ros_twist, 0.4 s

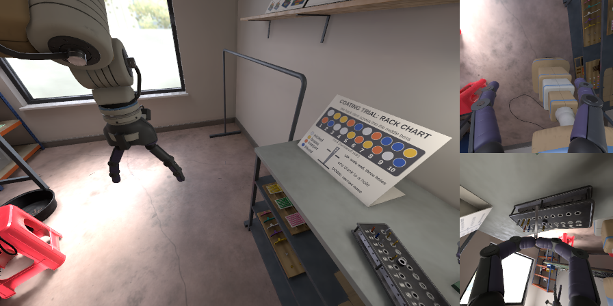R 247 -485 945, 48 43 -76, -82 53 -21, 0, tips 0 -9 130, 0 7 130. L 399 177 1058, 0 0 -100, 0 -100 0, 126, tips 0 75 146, 0 -74 147. Base. Head -2 36. Camera 111 -5 1335, 81 -2 -59, -3 -100 0

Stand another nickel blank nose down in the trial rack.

right_twist: {linear: {x: 0.116, y: 0.146, z: -0.019}, angular: {x: 0.86, y: -0.16, z: -0.45}}
right_gripper: {position: 0.000}
right_thumb: {thumb_x: 0.000, thumb_y: 0.000, thumb_z: 0.000}
right_index: {index_x: 0.000, index_y: 0.000, index_z: 0.000}
left_twist: {linear: {x: 0.000, y: 0.000, z: 0.000}, angular: {x: 0.00, y: 0.00, z: 0.00}}
left_gripper: {position: 0.126}
left_thumb: {thumb_x: 0.000, thumb_y: 0.000, thumb_z: 0.000}
left_index: {index_x: 0.000, index_y: 0.000, index_z: 0.000}
cmd_vel: {linear: {x: 0.000, y: 0.000}, angular: {z: 0.000}}
head: {pan: 0.00, tilt: 0.00}
